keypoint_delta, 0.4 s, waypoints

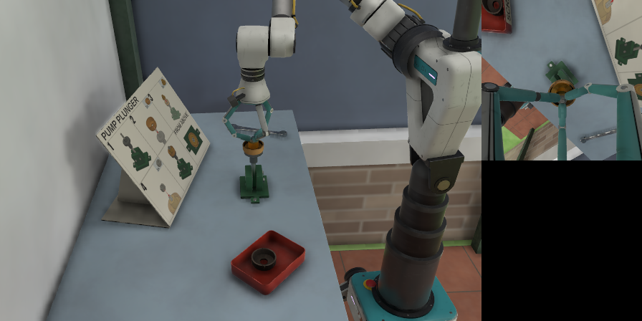R 17 666 1076, 0 100 -1, -37 1 93, 11, tips 0 -9 163, 11 7 167, -11 8 167. Camera 1625, -1 55 84, 100 3 0

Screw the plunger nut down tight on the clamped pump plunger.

R499501500502499494498499505t500512497i470484473m532487473
